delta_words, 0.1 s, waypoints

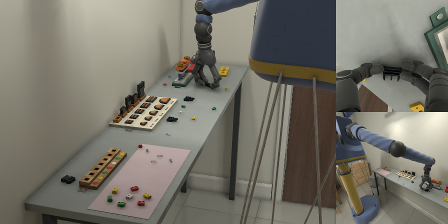R 188 713 2256, 12 99 8, -58 1 81, 37, tips 0 -30 159, 15 28 159, -15 31 161. Base. Camera 722, 0 35 94, 100 -1 0

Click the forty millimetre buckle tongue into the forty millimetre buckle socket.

R left 1 up 3 near 1 tipaway 0 close 16t500505498i500498499m500495498 B500500500
